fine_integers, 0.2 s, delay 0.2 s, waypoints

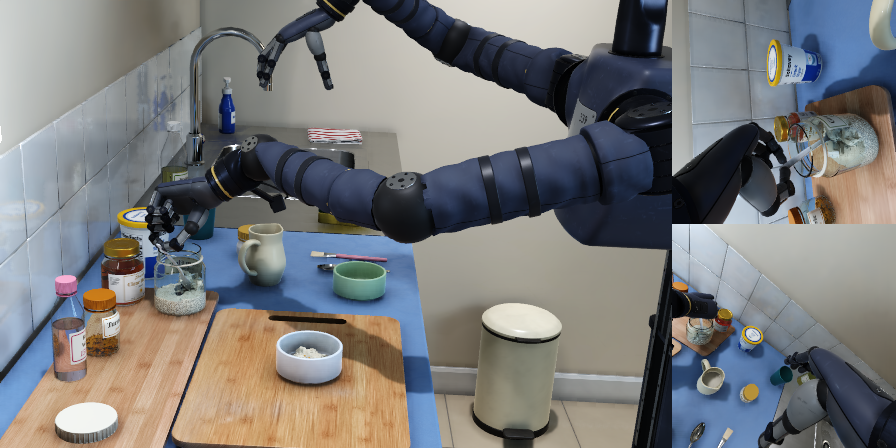R 572 -272 347, 0 0 -100, 100 0 0, 96, tips 15 -12 123, 21 106 124, 4 106 125, -13 107 122, -28 104 102. L 764 28 122, 46 53 -71, -74 67 2, 0, tips 18 -35 107, 19 -55 108, 6 -45 63, -10 -43 57, -22 -42 51. Camera 465 1386 631, 1 -95 -32, -100 -3 4
57216,-27212,34694,-22212,-22196,8,9600,1493,-1202,12307,2112,10563,12424,394,10632,12533,-1255,10667,12163,-2816,10434,10224,76420,2826,12196,-9722,22044,4237,0,1761,-3547,10717,1869,-5489,10797,645,-4521,6324,-990,-4295,5670,-2168,-4212,5123

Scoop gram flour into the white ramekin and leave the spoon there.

57264,-27165,34682,-22211,-22194,5,9600,1492,-1200,12307,2112,10562,12425,393,10631,12533,-1256,10666,12164,-2816,10434,10224,76919,4395,12799,-11595,23419,3295,42,1719,-3949,10484,2002,-4998,10485,645,-4524,6316,-965,-4247,5718,-2134,-4219,5113
